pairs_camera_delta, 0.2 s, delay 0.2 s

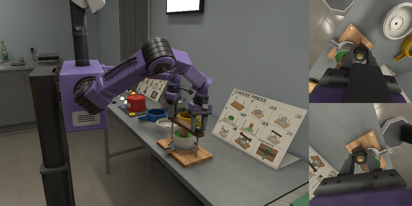R 200 115 1052, -1 95 32, -98 5 -19, 39. L 98 56 1226, -2 94 33, 47 -28 83, 40. Base. Camera 620, 1 -95 -32

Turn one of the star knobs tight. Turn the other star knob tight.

R: position x=+0 y=+0 z=+0 rotation rx=-1.3 ry=+58.0 rz=+19.8 grip=-10 | L: position x=+0 y=+0 z=+0 rotation rx=-0.4 ry=+1.0 rz=+0.5 grip=-10 | base forward=+0 left=+0 turn_left=+0.0
